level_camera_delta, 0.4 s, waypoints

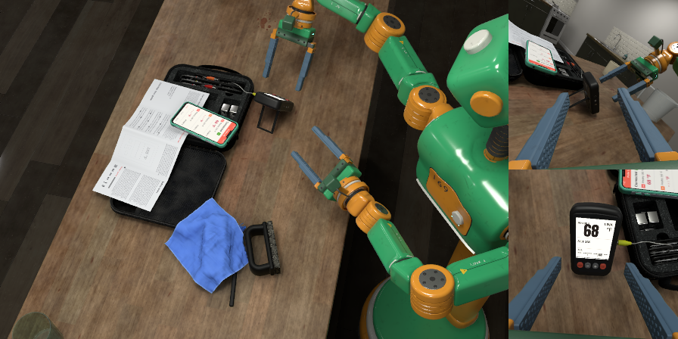R -7 1133 988, -30 82 -49, -86 0 51, 80. L 41 1086 759, -53 6 85, 64 -62 45, 61. Camera 2124, -6 84 54, 100 7 0

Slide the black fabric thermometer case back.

R511461519500500500500 L500500500
